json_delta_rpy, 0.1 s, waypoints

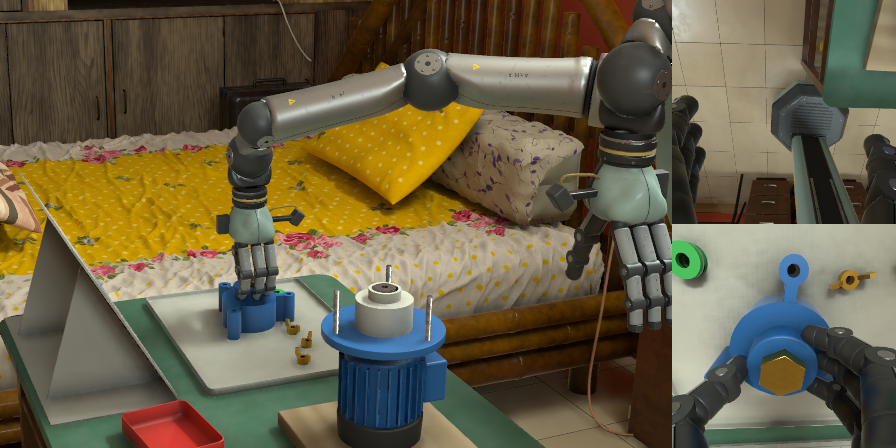R 622 -572 76, -1 -1 -100, -4 100 -1, 49, tips 0 -36 145, 23 22 146, 0 31 147, -23 23 146. L 449 212 339, 0 0 -100, 0 -100 0, 126, tips 0 76 145, 23 -74 147, 0 -74 147, -23 -74 147. Base. Camera 1162 1165 781, -36 -88 -31, -93 37 2

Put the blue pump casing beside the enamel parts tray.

{"right": {"position": {"x": 1.3, "y": 0.2, "z": 3.4}, "rotation": {"roll": -0.1, "pitch": -0.2, "yaw": 0.1}, "grip": 0.28, "thumb": {"thumb_x": 0.0, "thumb_y": 26.7, "thumb_z": -7.8}, "index": {"index_x": 0.0, "index_y": -12.2, "index_z": -3.9}, "middle": {"middle_x": 0.0, "middle_y": -20.8, "middle_z": -5.1}, "ring": {"ring_x": 0.0, "ring_y": -12.6, "ring_z": -3.9}}, "left": {"position": {"x": -0.1, "y": 0.1, "z": 0.0}, "rotation": {"roll": -0.1, "pitch": -0.1, "yaw": 0.0}}, "base": {"forward": 0.1, "left": -0.8, "turn_left": 0.0}}
